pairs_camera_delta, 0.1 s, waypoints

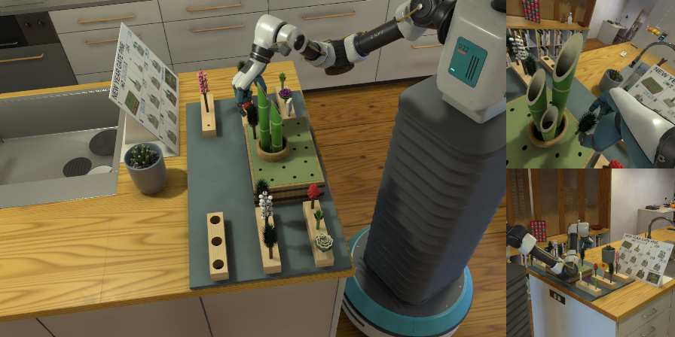R 0 -174 1307, 18 81 55, -87 39 -29, 30, tips 15 16 124, 15 78 125, 6 44 73, -10 41 63, -21 40 56. Base. Camera 1054, -6 -67 -74

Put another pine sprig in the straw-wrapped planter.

position x=+0 y=+0 z=+0 rotation rx=+0.0 ry=-0.4 rz=-0.4 grip=+1 thumb thumb_x=-1 thumb_y=-1 thumb_z=+0 index index_x=+0 index_y=+1 index_z=+0 middle middle_x=+0 middle_y=+0 middle_z=-1 ring ring_x=+0 ring_y=+0 ring_z=+2 little little_x=+1 little_y=+0 little_z=+1 | base forward=+0 left=+1 turn_left=+0.0
